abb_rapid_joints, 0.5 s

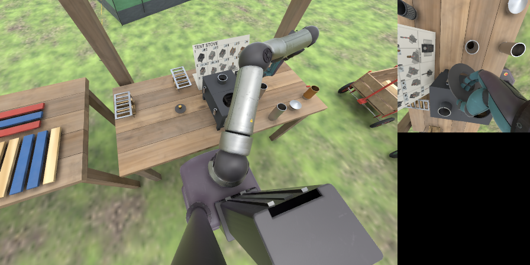R joints 33 62 -53 51 67 102 49, 514 -383 283, 45 79 -42, -20 -36 -91, 28, tips 15 29 123, 23 73 125, 6 71 125, -10 43 56, -22 42 51. Torso joints 597. Base. Camera 1 133 802, 41 -14 -90, -32 -95 0
MoveAbsJ [32.7,62.1,-53.2,51.4,66.8,101.9,48.7], vmax, fine, tool0;
g_MoveTo 28.2;
Set_thumb [15.2,28.7,123.4];
Set_index [23.1,72.7,125.0];
Set_middle [6.4,71.1,125.1];
Set_ring [-10.4,42.9,56.1];
Set_little [-21.9,41.5,50.9];
Set_torso [597.3];
Set_base [0.0,0.0,0.0];

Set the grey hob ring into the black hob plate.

MoveAbsJ [32.7,62.2,-53.3,51.2,66.7,102.0,48.8], vmax, fine, tool0;
g_MoveTo 13.3;
Set_thumb [16.3,47.9,117.3];
Set_index [22.9,62.8,123.0];
Set_middle [6.1,56.0,119.4];
Set_ring [-10.5,43.2,56.0];
Set_little [-21.5,41.5,50.8];
Set_base [-12.3,51.7,-0.1];
